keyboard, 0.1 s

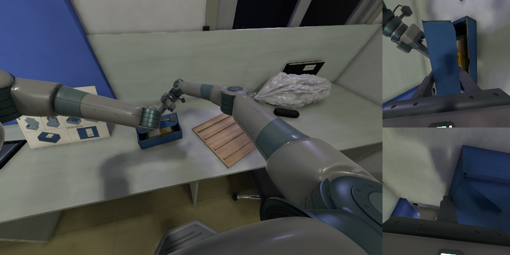R -230 548 610, -66 71 -25, 35 0 -94, 0. L -205 483 489, -25 73 64, 26 68 -68, 69. Base. Head -20 46. Camera 611, 0 72 69, 100 0 0

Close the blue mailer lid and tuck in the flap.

L> d1 r1 s3 k5 l2 x5
